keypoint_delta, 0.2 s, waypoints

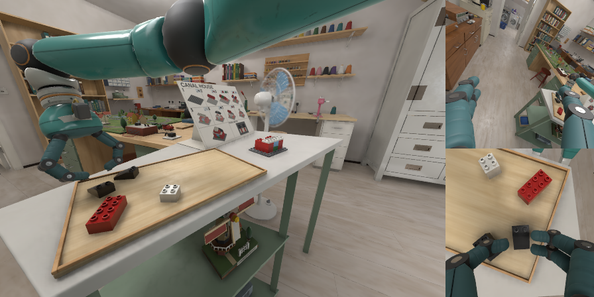R -264 156 280, 32 93 -17, -47 0 -88, 30, tips 0 -24 129, 12 24 130, -12 23 130. L -332 -176 -350, -66 37 65, 54 -37 76, 126, tips 0 75 145, 12 -74 147, -12 -74 147. Base. Head -45 19. Camera 203, 0 32 95, 100 0 0

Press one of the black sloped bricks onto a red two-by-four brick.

R499501500501500506497500498t500500500i500500500m500500500 L500500499501500500501500499 B500500500 E503499
